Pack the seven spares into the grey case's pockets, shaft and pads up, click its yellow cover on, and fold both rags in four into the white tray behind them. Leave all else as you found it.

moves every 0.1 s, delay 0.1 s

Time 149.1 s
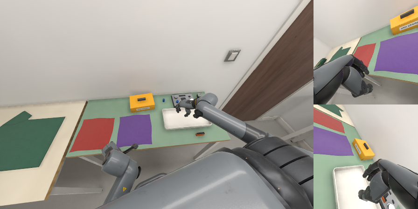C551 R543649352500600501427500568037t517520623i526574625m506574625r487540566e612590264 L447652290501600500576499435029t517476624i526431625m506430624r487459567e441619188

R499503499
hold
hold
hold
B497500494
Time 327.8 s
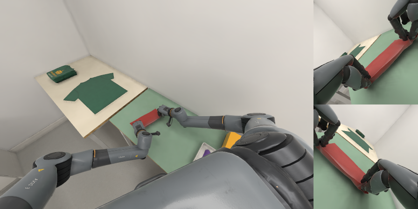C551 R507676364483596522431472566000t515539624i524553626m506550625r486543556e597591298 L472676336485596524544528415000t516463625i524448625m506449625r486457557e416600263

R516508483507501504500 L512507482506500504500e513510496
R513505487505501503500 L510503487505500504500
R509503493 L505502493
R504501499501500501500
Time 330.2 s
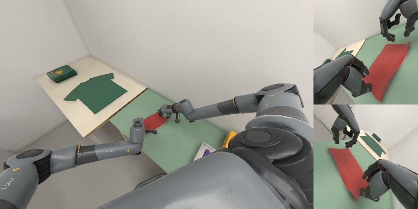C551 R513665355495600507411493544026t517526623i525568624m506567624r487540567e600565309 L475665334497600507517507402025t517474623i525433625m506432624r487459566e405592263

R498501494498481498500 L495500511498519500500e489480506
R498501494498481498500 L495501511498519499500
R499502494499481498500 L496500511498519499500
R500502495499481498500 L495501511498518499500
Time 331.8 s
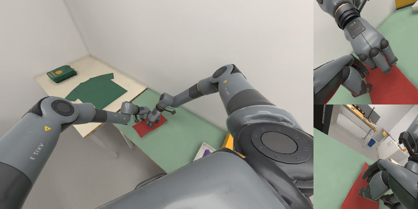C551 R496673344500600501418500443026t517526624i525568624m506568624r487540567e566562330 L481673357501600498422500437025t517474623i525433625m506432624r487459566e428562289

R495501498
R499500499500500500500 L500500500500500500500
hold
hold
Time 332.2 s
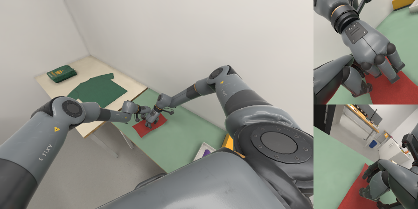C551 R493674343499600501420500439026t517526624i525568624m506568624r487540567e563563331 L483673359501600499419500441025t517474623i525433625m506432624r487459566e433563291

R503505499 L503505498
R506513496500501500500 L505512495
R505515496 L505515495500501500500
R502513498 L503513498
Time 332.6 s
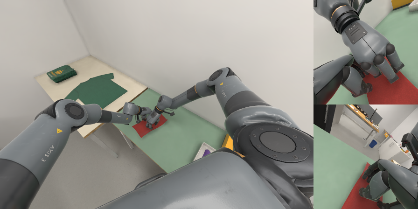C551 R495677342499600501420500440026t517526624i525568624m506568624r487540567e564565330 L485677357501600499419500441025t517474623i525433625m506432624r487459566e434565290

R500510500 L501510500
R500508500 L500508500
R500505500500500499500 L499506500
R500505500i500500501 L499505500e499508497
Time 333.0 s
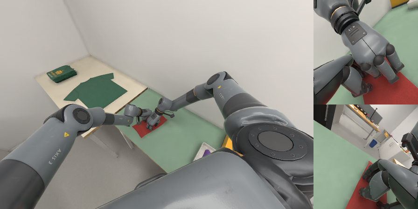C551 R495681342499600501420500440026t517526624i525568624m506568624r487540567e563569329 L485681357501600499419500442025t517475623i525433625m506433624r487459566e436570289

L499505500t500499500
R501505500t500501500 Li500499500m500500501
hold
Rt500502500
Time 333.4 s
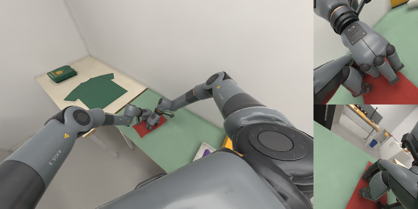C551 R494681342500600501420500440026t517525624i525566625m506567624r487540567e562569330 L485681358501600499419501442025t517475623i525433624m506433624r487459566e436571290

Ri500500501m500499500 Lm500500501
Rt500506500i500495500m500496500 Lt500495500i500504500m500504500
R501504501
R502504501500500500500t500506500i499494500m500496500 Lt500495500i500504500m500504500
Rt500506500m500496500 Lt500495500i500504500m500504500
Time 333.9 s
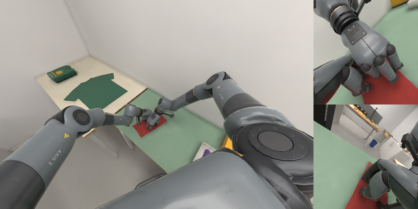C551 R494681342499600501420500440020t516528624i525564625m506565624r487540567e562569330 L485681358501600500419501442021t517473624i525435624m506435624r487459566e435571290

Rm500496501 Lt500495500i500504500m500504500
Rt501506498i500496498m500498499 Lt500500499i500499500m500498500
R501501501t501504498i500498499m500501499 L499502499t500506499i501491500m500491500
R501496501t501498500i500504500m500505500 L499498499t500508500i501490500m500489501
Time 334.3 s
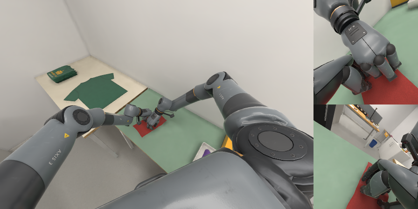C551 R494681342499600501420500440012t516532624i525561625m506560625r487540567e563569330 L485681358501600499419500442014t517470624i525439625m506439624r487459566e435571290

R500494500t500491501i501509501m500508501 L500495500t500508500i501490500m500491501
R500495500t500490501i501509501m500507501 L500495500t500503500i500496500m500494500
Ri501506500 Lt500499500i500501500m500501500
R500500499 Li500503500m500503500
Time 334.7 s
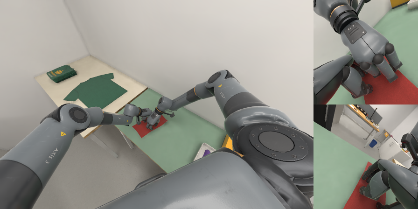C551 R495679342499600501420500440020t517529624i525565625m506566625r487540567e564567329 L485679357501600499419500442033t517478623i526428624m506428625r487459566e434569289

R500504500 L500504500
R500509500t500503500i500498500m500498500 L500509500i500501500
R500509500t500507500i499495500m500494500 L500509500t500496500i500504500m500505500
R500505500t500504500 L499506499
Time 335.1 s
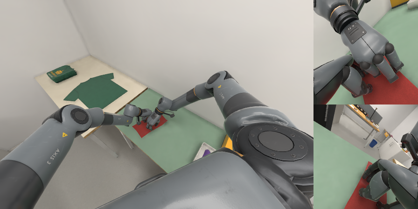C551 R495681342499600501420500440027t517525624i526569625m506568625r487540567e563568329 L485681357501600499419500442029t517476623i526431624m506431624r487459566e435570289

Rt500500499i499494500m500494500 Lt500495500i500504500m500504500
R501504501t501499500i499494500m500494500 L500505500t500496500i500504500m500504500
R501504501i499494500m500494500 Lt500496500i500504500m500504500
Ri499494500m500494500 Lt500495500i500504500m500504500
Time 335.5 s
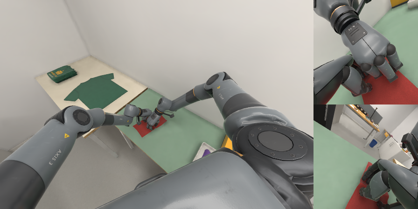C551 R494681342499600501420500440019t516526624i525562625m506561625r487540567e563569330 L485681358501600499419500442021t516473624i525435624m506436624r487459566e436571290

Ri499493500m500494500 Lt500494500i500505500m500504500
Ri499493499m500494499 L499505499t501494500i500505500m500504501
Ri499492499m500493499 Lt501498500i499505500m500504501
Ri499492499m500494500 Lt501499499i499506500m500505500
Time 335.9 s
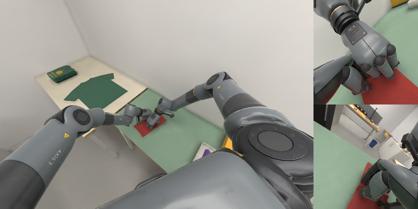C551 R494681342499600501420500440013t517526624i524556625m506554625r487540567e563569330 L485680358501600499419500442015t516471624i525439625m506440625r487459566e435571290

Rm500495500 Li499506500m500506500
Rt501513498i500494498m500497498r500500499 Li499507499m500506499
Rt502524493i499491496m500492494r500500497 Li499507499m500505500
Rt504534487i499487494m500487492 Li499506499m500505500
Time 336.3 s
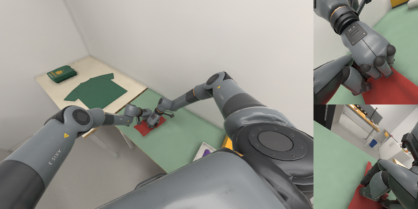C551 R494681342499600501420500440003t517528624i523547624m506548624r487540566e562569330 L485680358501600499419501442008t517470624i524446625m506446624r487459566e435571289

Rr500500497 Li500505499m500504500
Ri499487494r500500497 Lt501492499m500502499
Rt504530488i499486493m500488493r500500497 Lt502480494i499509496m500507496r500500498
Rt504531488i499485493r500500497 Lt503470489i499514494m500511493r500500497
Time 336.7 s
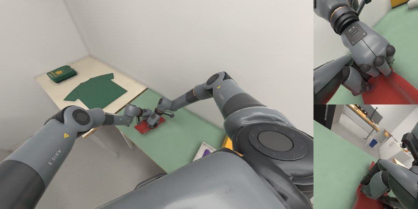C551 R494681342499600501420500440000t516533623i524547624m506546623r487540562e562569330 L485681358501600499419501442003t517470624i524450625m506451624r487459566e435571289

Rr500500497 Lt503471488i499515493m500511494
Lr500500497
R501503500r500501498 Lt504471488i499516493m500509495r500500497
Rt504531487
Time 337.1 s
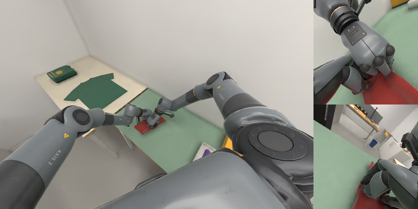C551 R494681342499600501420500440000t516534623i524548624m506546624r487540559e562569330 L485681358501600499419501442000t517466623i524451624m506456622r487459563e435571289

Rr500501499 Lt504470487i499517492r500500497
R501501500r500501499 L498502500t504469487m500510494
R501491500r500501499 L498493500r500499497
R501479500r500501499 L498481500
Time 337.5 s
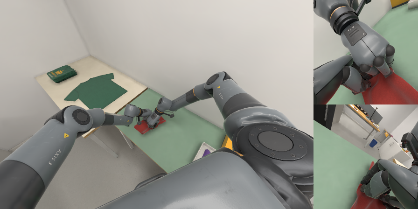C551 R494681342499600501420500440000t516534623i524548624m506546624r487542557e563569330 L485681358501600499419500442000t517466623i524451624m506456622r487459559e435571289

R501466500m500487492 L498466501m500510494r500499498
R501457498 L498456500r500499499
R500452498 L498451500r500499499
R500452499 L499450501500500500500
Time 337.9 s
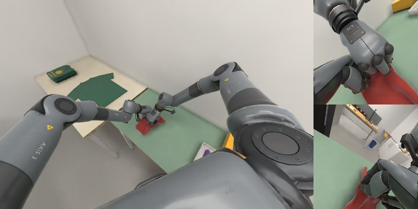C551 R495667342499600501420500440000t516534623i524548624m506546624r486543556e567558330 L485668357501600499419500442000t517465623i524451625m506456622r487458557e430558291

R501453500 L500451502
R503455501 L502454503
R506464504500501500500 L507462506500501500500
R510475506501502501500 L513473509500502500500
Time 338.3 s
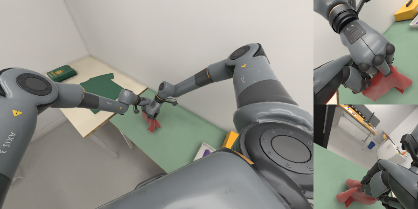C551 R495647342499600501420500440000t516534623i524548624m506546624r486543556e573543329 L486647358501600499419501442000t517465623i524451625m506456622r486457556e428539291

R511486507501502501500 L515485509500503500500
R509494507 L513494509
R504499504500501500500 L507499505
hold
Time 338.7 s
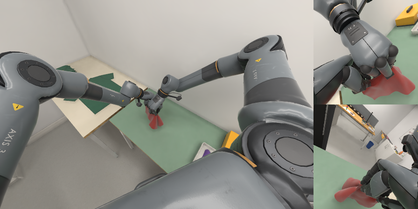C551 R499639345498600503418500442000t515534623i524548624m506546624r486543556e577538327 L491640361501600499417500444000t517465623i524451624m506456622r486457556e435534292

R499500500 L499499500500500500500
hold
hold
hold
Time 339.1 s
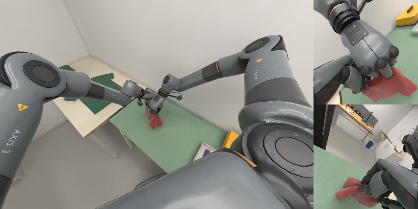C551 R499639345498600503418500443000t515534623i524548624m506546624r486543556e578538327 L492640362501600499417500444000t517465623i524451624m506456622r486457556e437534292

hold
hold
hold
L500500499
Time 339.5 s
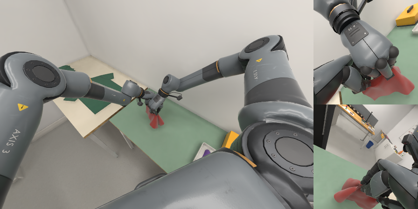C551 R499640345498600503418500443000t515534623i524548624m506546624r486543556e578538327 L492640362501600499417500444000t517465623i524451624m506456622r486457556e437534292

hold
hold
hold
hold
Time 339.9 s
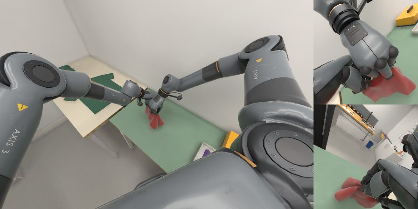C551 R499639345498600503418500443000t515534623i524548624m506546624r486543556e578538327 L492640362501600499417500444000t517465623i524451624m506456622r486457556e437534292

hold
hold
hold
hold
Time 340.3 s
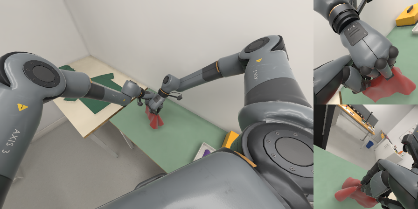C551 R499639345498600503418500443000t515534623i524548624m506546624r486543556e578538327 L492640361501600499417500444000t517465623i524451624m506456622r486457556e437534292

R500488499 L500488499
R500474498t505530488e504482495 L501474498
R501460497t504521492i499493497m500495496r500499502 L502460497499501500500
R503453495499500499500t502505498i501509502m500510500r500499505 L502454496
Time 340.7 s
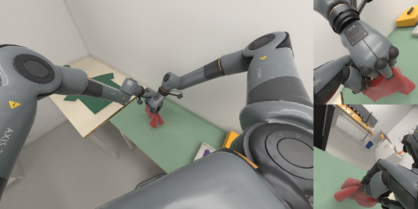C551 R499636345498600503418500443000t515534623i524548624m506546624r486543556e579535325 L492636361501600499417500444000t517465623i524451624m506456622r486457556e437529290

R514461492498502499500t501493500i502517501m500521502r500498509e522485483 L501460496500498500500
R526475492499506499500t501490501i502518500m500519501r500499508e532493477 L499472496500494500500
R538491504499511499500t500489501m500513500r500499505 L496486495499489500500
R545502518498515500500t500495500m500504499 L494496494500485501500
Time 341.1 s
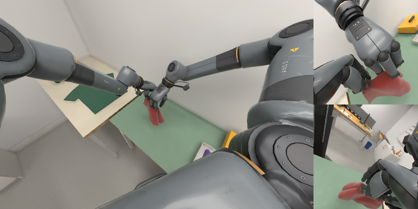C551 R505618342499600502416501446016t517531623i525562625m506564625r487540565e589527318 L492618360501600498419500441000t517465623i524451624m506456622r486457556e439515287

R548508524498517500500i500501500 L493500494500483501500
R546508524498518499500m500499500 L494501494500482500500
R539509520499518499500 L497500494500482500500
R531510515499518499500 L501500495500482501500
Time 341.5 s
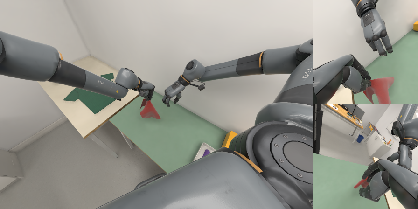C551 R525620351500600500405500469026t517526623i525568625m506568624r487540567e599529308 L489617357501600498436499423000t517464623i524451624m506456622r486457556e432512284

R524512510500518499500 L506500496500482501500
R520514507500518500500 L510500498501482500500
R516514505500518500500e511506488 L513500499501482500500e509502503
R514513504500517500500 L512500499500482500500e518499504
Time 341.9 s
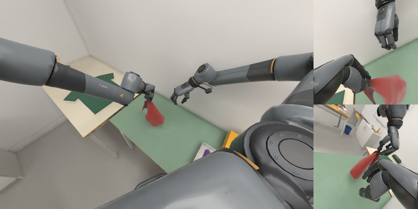C551 R535624356501600499400500492026t517526623i525568625m506568624r487540567e605531303 L491617356501600499456499410000t517464623i524451625m506457622r486457556e429514284

R514513503501518500500 L513499498500482500500e518498503
R514513503501518500500 L513499498500481501500e518501504
R514514503500518499500 L512500499500481501500e520501504
R513514504500518500500 L512500499500482500500e522501503
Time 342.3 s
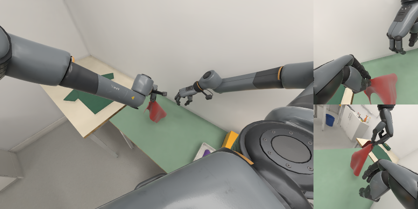C551 R542630358500600499402500520026t517526623i525568625m506568624r487540567e608532299 L496617355501600499483499401000t517464623i524450625m506457622r486457556e436514285

R513513505501517500500 L513500499500482500500
R514513504501517500500 L513500499500481500500e517507504
R514513503500518500500 L513499498501481501500e512513506
R514513503500518500500 L511500498501482501500
